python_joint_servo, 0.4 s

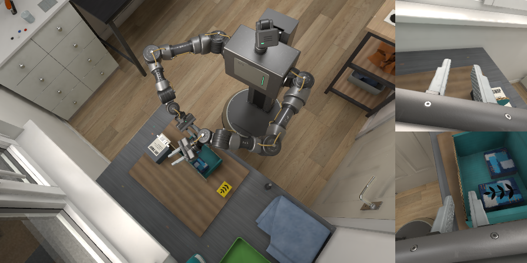R joints 105 42 -113 107 -20 17 -93, 560 -87 106, 15 80 -59, 98 -18 0, 24. L joints 90 8 -62 76 -45 -41 -83, 761 -55 292, 84 -45 -31, -47 -88 -1, 34. Torso joints 640. Base. Camera 792 333 1478, -17 -29 -94, -58 80 -14
right.servo_j([1.836, 0.728, -1.979, 1.868, -0.344, 0.290, -1.631])
right.gripper.move(0.024)
left.servo_j([1.572, 0.141, -1.089, 1.318, -0.788, -0.712, -1.453])
left.gripper.move(0.034)
torso.move(0.640)
base.move(0.000, 0.000, 0.000)

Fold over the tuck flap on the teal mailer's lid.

right.servo_j([1.804, 0.706, -2.011, 1.857, -0.301, 0.263, -1.652])
right.gripper.move(0.019)
left.servo_j([1.548, 0.156, -1.099, 1.358, -0.775, -0.732, -1.448])
base.move(0.000, 0.000, 0.001)
